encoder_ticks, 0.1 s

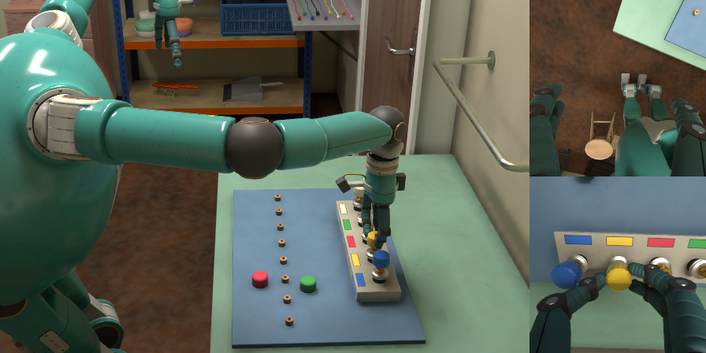R joints 98 70 -83 73 -82 80 127, 587 -361 96, 0 -1 -100, 22 97 -1, 23, tips 0 -21 145, 12 20 146, -12 20 146. L joints 126 86 -69 130 -55 97 -14, 323 207 313, 0 0 -100, 0 -100 0, 126, tips 0 75 145, 12 -74 147, -12 -74 147. Torso joints 430. Base. Camera -6 -1393 880, 29 82 -49, 94 -33 0
3165,2842,1108,2879,1120,2960,3495,23,0,-21,145,12,20,146,-12,20,146,3487,3031,1266,3531,1424,3156,1886,126,0,75,145,12,-74,147,-12,-74,147,430,0,0,2048

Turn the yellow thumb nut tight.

3187,2843,1073,2876,1141,2948,3797,9,0,-18,144,12,18,145,-12,18,145,3489,3031,1267,3530,1425,3158,1886,126,0,75,145,12,-74,147,-12,-74,147,429,0,0,2048
